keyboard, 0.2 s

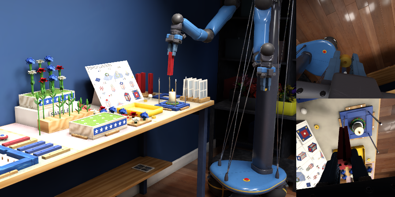R 151 250 2589, -17 97 -17, 81 4 -58, 25. L 672 416 2261, -1 100 -6, -93 -3 -35, 24. Base. Camera 1425, 0 21 98, 100 0 0

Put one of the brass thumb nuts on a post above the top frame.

R> f8 x9 L> x23
